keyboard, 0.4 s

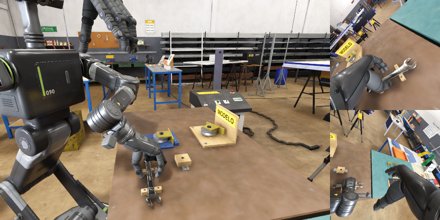R -116 -9 372, 0 100 0, 94 0 -34, 96, tips 15 -12 123, 21 106 124, 4 106 125, -13 107 122, -28 104 102. L -51 356 451, 4 100 1, -98 4 -18, 30, tips 15 -24 124, 24 -69 125, 6 -69 125, -10 -40 66, -21 -39 59. Base. Camera 394, 0 32 95, 100 1 0

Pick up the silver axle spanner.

L> f19 w1 x1
